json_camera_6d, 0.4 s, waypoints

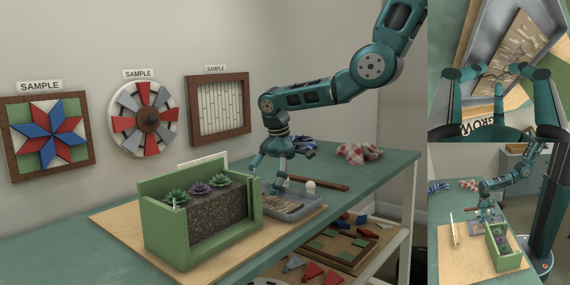R 152 128 880, -25 96 -9, -69 -24 -68, 46, tips 0 -33 152, 26 15 153, -26 15 153. Base. Camera 361, -7 -98 -21
{"arm": {"position": [0.152, 0.128, 0.880], "rotation": [0.683, 0.106, -0.723, -0.688, -0.241, -0.685], "gripper": 0.046, "thumb": [0.000, -0.033, 0.152], "index": [0.026, 0.015, 0.153], "middle": [-0.026, 0.015, 0.153]}, "base": [0.000, 0.000, 0.000]}

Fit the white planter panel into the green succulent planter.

{"arm": {"position": [0.154, 0.128, 0.883], "rotation": [0.683, 0.107, -0.723, -0.691, -0.226, -0.687], "gripper": 0.045, "thumb": [0.000, -0.031, 0.152], "index": [0.026, 0.015, 0.152], "middle": [-0.027, 0.015, 0.152]}, "base": [0.000, 0.000, 0.000]}
